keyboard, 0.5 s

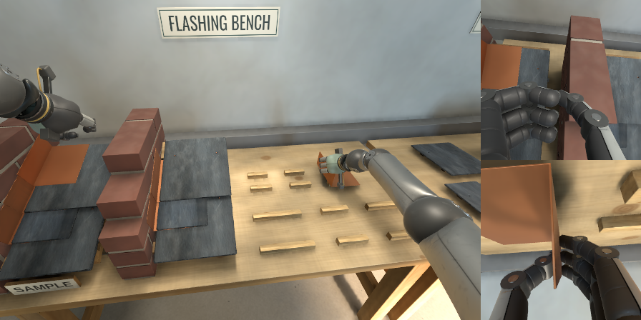R 369 592 784, -9 65 75, -99 -1 -12, 0, tips 0 -8 144, 23 5 145, 0 5 147, -23 5 147. L -377 262 497, -8 67 74, 99 -2 12, 0, tips 0 0 145, 23 -11 108, 0 -11 108, -23 -11 108. Base. Head -10 35. Camera 666, 0 58 81, 100 0 0

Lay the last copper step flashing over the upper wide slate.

R> r34 ring 0 -1 0 L> w1
